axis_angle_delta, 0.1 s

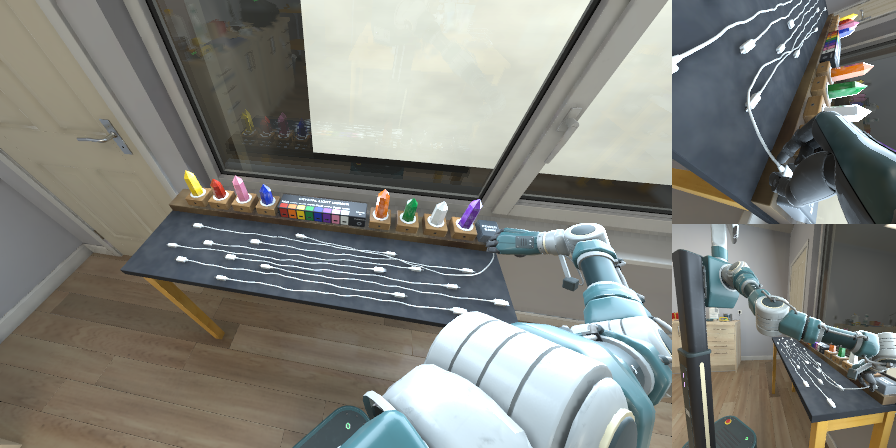R 196 -725 59, 35 -36 -86, 71 71 -1, 4, tips 16 33 124, 16 60 125, 7 44 74, -10 41 66, -21 39 60. Base. Head -35 48. Camera 114 -52 694, 55 -38 -75, -57 -82 0

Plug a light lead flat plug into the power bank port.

gripper: 0.0; thumb: -0.1 0.2 0.0; index: 0.0 -0.4 0.0; middle: 0.0 0.0 0.0; ring: 0.0 0.0 0.0; little: 0.0 0.1 -0.1
